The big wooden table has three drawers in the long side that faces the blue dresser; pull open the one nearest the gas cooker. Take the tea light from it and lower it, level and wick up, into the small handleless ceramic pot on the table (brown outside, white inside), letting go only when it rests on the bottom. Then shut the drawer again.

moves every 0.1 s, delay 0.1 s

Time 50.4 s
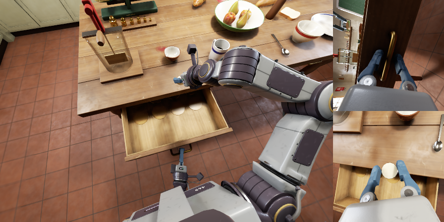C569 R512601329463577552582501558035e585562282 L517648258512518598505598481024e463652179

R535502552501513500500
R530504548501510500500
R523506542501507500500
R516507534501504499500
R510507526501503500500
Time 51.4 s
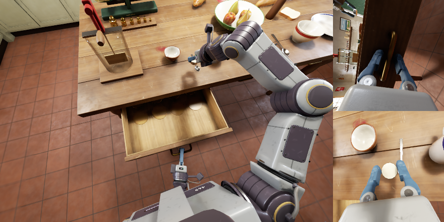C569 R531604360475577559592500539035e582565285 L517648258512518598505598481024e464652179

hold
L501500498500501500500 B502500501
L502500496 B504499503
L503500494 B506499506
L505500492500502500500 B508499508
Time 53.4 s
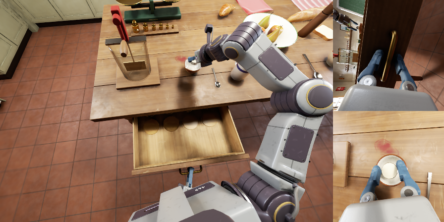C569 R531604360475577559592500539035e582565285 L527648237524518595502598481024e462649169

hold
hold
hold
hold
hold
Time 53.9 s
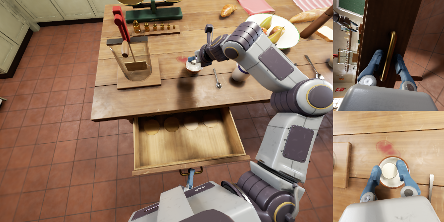C569 R531604360475577559592500539035e582565285 L528648236525518595502598481024e462649169

hold
R502504499
R503508498
R504514497
R503517497
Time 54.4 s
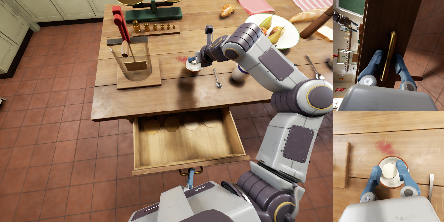C569 R531605360475577559592500539035e583565285 L528648236525518595502598481024e462649169

R502519498
R501518499
R500516500
R500513500
R500511500
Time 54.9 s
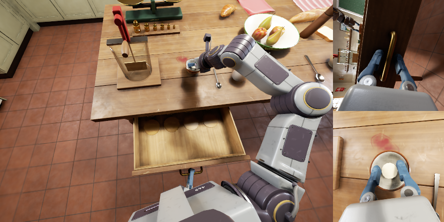C569 R532613359475577559592500539035e585569285 L528648236525518595502598481024e462649169

R500509500
R500507500
R500505500
R501505500
R501505500
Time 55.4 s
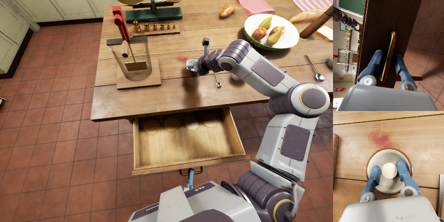C569 R532616359475576559592500539035e586570286 L528648236525518595502598481024e462649169

R501506500
R501506500
R501506500
hold
hold
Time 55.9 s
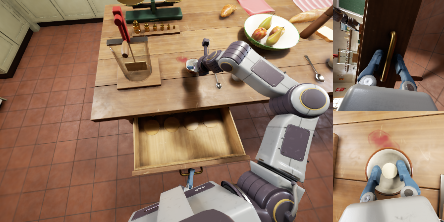C569 R532617359475576560592500539035e586571286 L528648236525518595502598481024e462649168

R501505500499500500503
R501504500
R501503500
R501502500
R501501500
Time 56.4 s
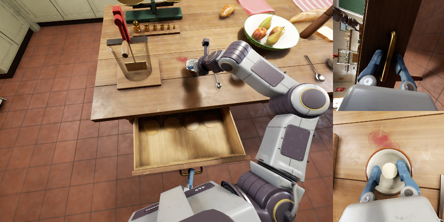C569 R532617359474576559592501539035e586571286 L528648236525518595502598481024e462649168

R501500500
R501498500
R501496500
R500492500
R500488500
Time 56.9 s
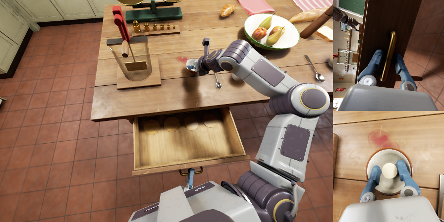C569 R532616359475577559592501539036e586570286 L528648236525518595502598481024e462649169

R500483499
R500479498
R501475496
R502473494
R502481495
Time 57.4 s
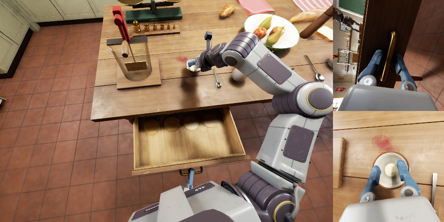C569 R532609359475576559592501539038e585567285 L528648236525518595502598481024e462649169

R501490497
hold
R500499500
hold
hold
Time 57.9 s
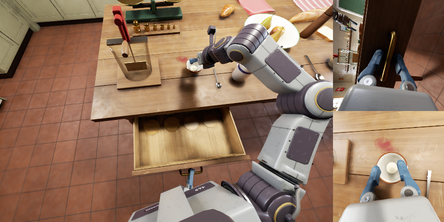C569 R533604357475577559592501539038e585565284 L528648236525518595502598481024e462649169

hold
hold
hold
R500500499
hold
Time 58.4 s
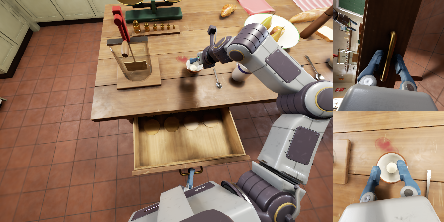C569 R533604357475577559592501539038e585564284 L528648236525518595502598481024e462649169

hold
hold
R503492493500500500535 L499500507e500500499
R507485485 L498500514e500501503
R512479477 L497500524e500504510
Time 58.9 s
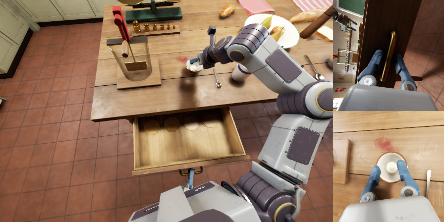C569 R533603357475577559592501539038e586564283 L528648236525518595502598481024e462649168

R517478473 L496500533499501500500e500506519
R522481471e526491479 L494500546e500508526
R526486470e529491475 L493500554499501499500
R529491469e530493472 L492499560
R529494469e530497472 L492499564499501499500
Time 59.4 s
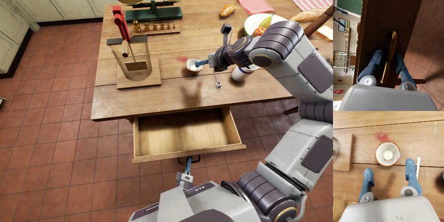C569 R541595345475576560592500539072e596561276 L526648251527519595502598480024e462652177

R529494470e528501473 L491499567
R528495471 L490499569498501500500
R524496475 L490499567498501500500
R519497481 L491499564498501499500e496498543
R511498489 L491499559e497496538
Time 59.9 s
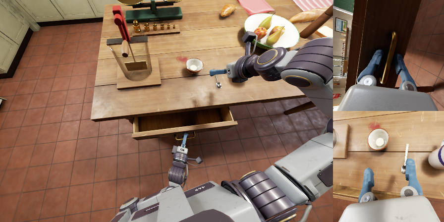C569 R553592331475576560592501539072e608562265 L523648278529520594502598478024e460654196

L492499554499501499500e498494534
L493500547e497493530
L493500542e499493526
L494500536499500500500
L495500530
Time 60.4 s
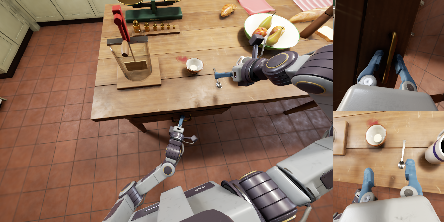C569 R556592328475576559592501539072e611564263 L520648300530521593503597477024e460651211

L496499524
L497500518
L497500514
L498500510
L498499508
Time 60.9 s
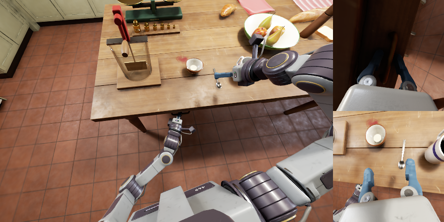C569 R556592328475577559592501539072e610564263 L518648310530522593503597476024e460649217

L498499507
L498500506
L498500506
L498500506
L498500506
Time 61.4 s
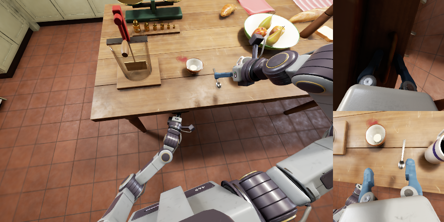C569 R556592328475577559592501539072e610564263 L518648312530522593503597476024e460649218

L498500506
L498499506
hold
L498500506
hold
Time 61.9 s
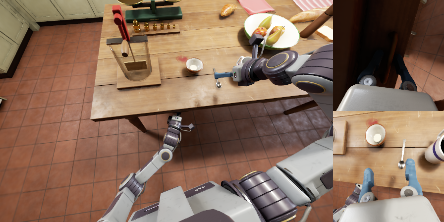C569 R556592328475577559592501539072e610564263 L518648313530522593503597476024e460648219

hold
hold
hold
hold
R499499503
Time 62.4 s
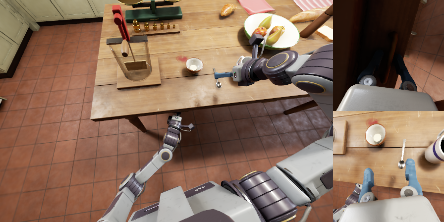C569 R556592328475577559592501539072e610564263 L518648313530522593503597477024e460648219

R499498504
hold
hold
hold
L500500491e500504491
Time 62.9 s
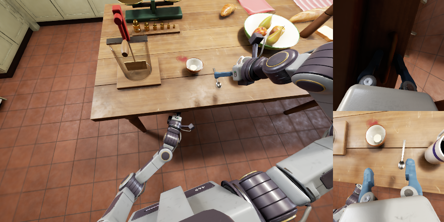C569 R556591329475577559592501539072e610563263 L518648313530521593503597477024e460648219

L501499474499500500540e498508480
L496495456499500500540e490511469
L488491446499500500540e483511465
L481488448500500499540e479509465
L478486455500500500537e479507468
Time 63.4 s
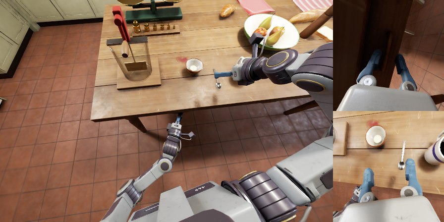C569 R556591329475577559592501539072e610564263 L516647300530522593503597476035e457651210

L481488465e484504474
L486491473
L492495484
hold
hold
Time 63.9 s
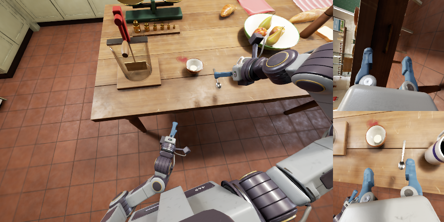C569 R556592329475577559592501539072e610564263 L509642286531522593503597476066e450653199

hold
hold
hold
hold
hold
